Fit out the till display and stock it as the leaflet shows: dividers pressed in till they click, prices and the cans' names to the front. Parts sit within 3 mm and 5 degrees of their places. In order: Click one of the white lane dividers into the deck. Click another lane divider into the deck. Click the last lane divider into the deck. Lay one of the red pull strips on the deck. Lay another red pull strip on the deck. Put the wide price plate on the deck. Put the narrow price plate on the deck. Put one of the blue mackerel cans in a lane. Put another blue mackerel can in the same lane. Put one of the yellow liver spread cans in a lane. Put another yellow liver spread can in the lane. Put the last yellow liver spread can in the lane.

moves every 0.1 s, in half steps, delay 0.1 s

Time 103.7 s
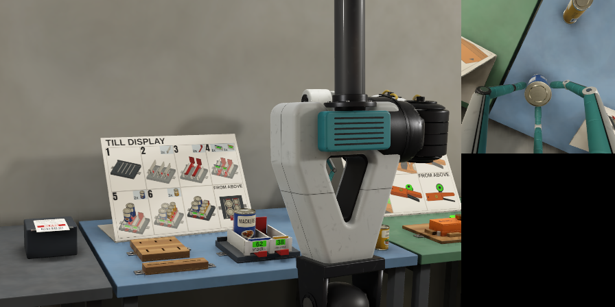C507 R565597738500600500406500466059t500464699i532518699m468518700e599526654

Rt500499500i496498500m504497500
Ri500501500m504497500
Rt500508499i491495498m509495498
Rt500517497i481489495m519489495
Rt500523494i472484491m527485491
hold
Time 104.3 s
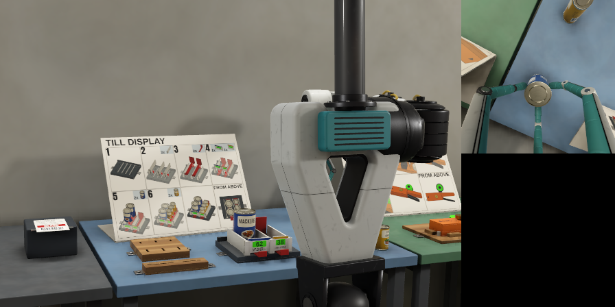C507 R565597738500600500406500466053t500467699i529517699m472516700e599526654

Rm526484491
Rt500520495
R500484494
R497464492500498500500
R488442472503484501500
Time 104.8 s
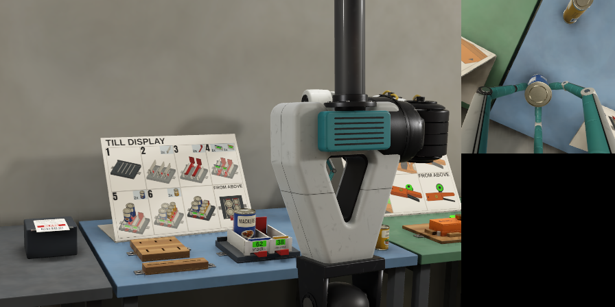C507 R565596738500600500406500466052t500468699i528517699m473516699e599526654

R472430440503466501500
R458432405500444500500
R446438383500430500500e572482487
R438446373499418498500
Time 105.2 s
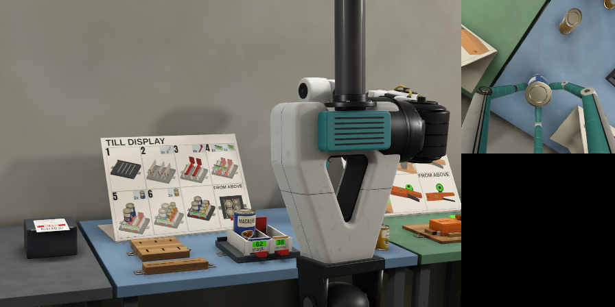C507 R560586729500600501415500447052t500468699i528517699m473516699e607523653

R437452370497410499500
R436454368497402499500
R437456370498396501500
R437456370498392501500
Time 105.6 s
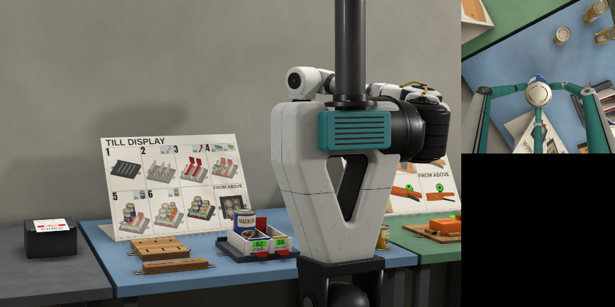C507 R550579708500600501451501413052t500468699i528518699m473516699e617520651

R437454370498390501500
R437454370497388499500
R435454370499388498500
R435454370499390498500e484484503
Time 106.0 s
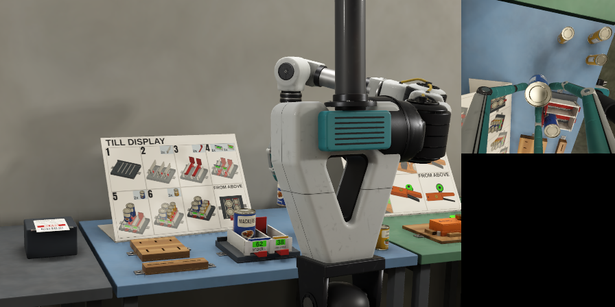C507 R540572687500600501512501401052t500468699i528518699m473516699e619519650

R437456370499392498500e474480505
R437456372497394499500e472480506
R437456372497398499500e465464504
R437460372497404499500e457462505
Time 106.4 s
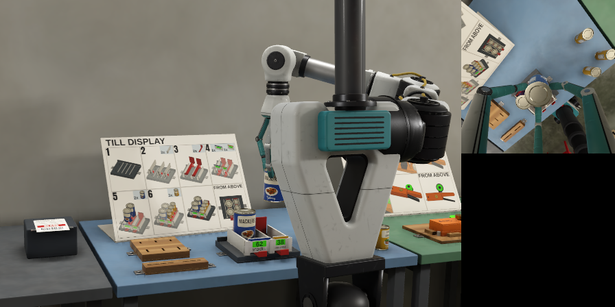C507 R529566667500600502567501426052t500468699i528518699m473516699e615515651

R437468370500410500500e449470505
R443498382498420501500t500519495i474483491m527485491e454494508
R454542406498430501500
R472576438498448501500
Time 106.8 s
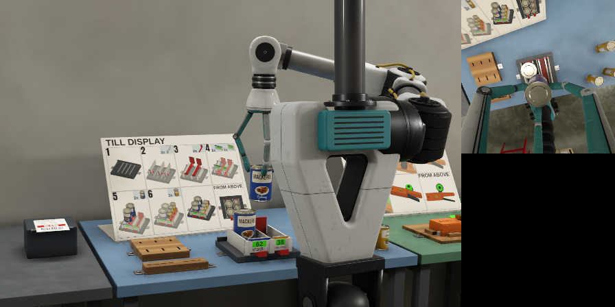C507 R520563647500600502595501468052t500468699i528517699m473516699e607510652

R485590465
R495582485
R498566494500496500500
R499544496
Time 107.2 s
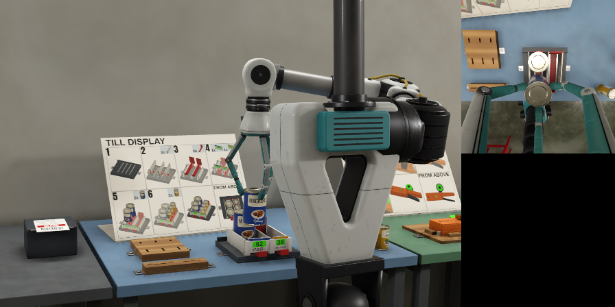C507 R517577641499600501599501485052t500468699i528517699m473517699e604517653

hold
R499506496
hold
hold
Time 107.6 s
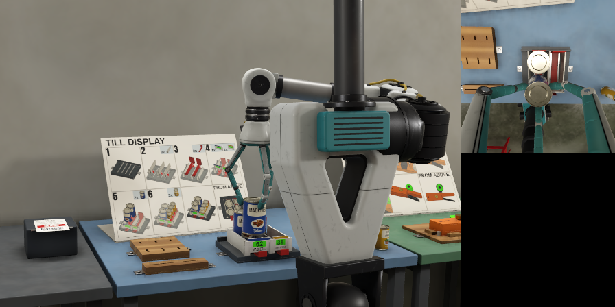C507 R517581641499600501599501485052t500468699i528517699m473517699e604519654

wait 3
Ri473484491m526484491
hold
hold
R500496500
